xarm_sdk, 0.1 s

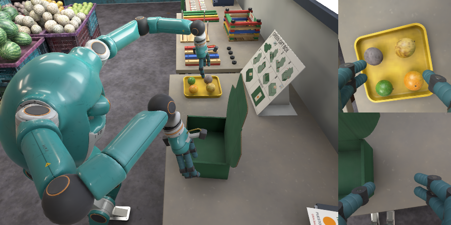R 526 -209 180, 37 1 -93, -1 -100 -1, 59, tips 0 -39 145, 12 38 147, -12 38 146. L 555 470 133, 19 9 -98, -16 -98 -12, 85, tips 0 52 145, 12 -51 147, -12 -51 147. Base. Camera 535 -711 790, -12 77 -63, 99 12 -4
right.set_servo_cartesian([526.1, -208.8, 180.1, -179.2, -22.0, -0.9])
right.set_gripper_position(398)
right.move_thumb(0.0, -38.5, 145.4)
right.move_index(11.5, 37.6, 146.6)
right.move_middle(-11.5, 37.8, 146.4)
left.set_servo_cartesian([554.9, 470.4, 132.7, -172.9, -10.0, -10.8])
left.set_gripper_position(576)
left.move_thumb(0.0, 52.0, 145.4)
left.move_index(11.5, -50.5, 147.2)
left.move_middle(-11.5, -50.6, 146.8)
base.move(0.0, 0.0, 0.0)

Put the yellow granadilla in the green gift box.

right.set_gripper_position(401)
right.move_thumb(0.0, -38.8, 145.4)
right.move_index(11.5, 37.7, 147.1)
right.move_middle(-11.5, 37.8, 146.3)
left.set_servo_cartesian([567.5, 463.3, 122.8, -171.7, -9.1, -19.0])
left.set_gripper_position(603)
left.move_thumb(0.0, 54.2, 145.3)
left.move_index(11.5, -53.2, 147.1)
left.move_middle(-11.5, -52.8, 146.8)
base.move(0.0, -0.1, 0.0)
